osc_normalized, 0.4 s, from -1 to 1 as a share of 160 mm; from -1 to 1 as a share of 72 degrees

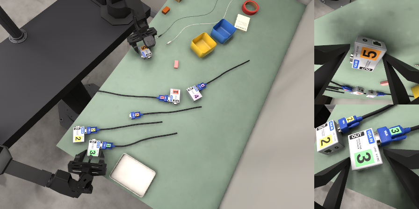R 496 -185 15, -40 59 -70, 83 56 0, 66. L 320 371 22, 22 -9 -97, 40 92 0, 66. Camera 732 -132 992, -16 30 -94, 78 63 7

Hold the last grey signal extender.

[0.000, 0.000, 0.000, 0.000, 0.000, 0.000, -1.00, 0.001, -0.002, -0.001, 0.000, -0.001, 0.002, -0.19]
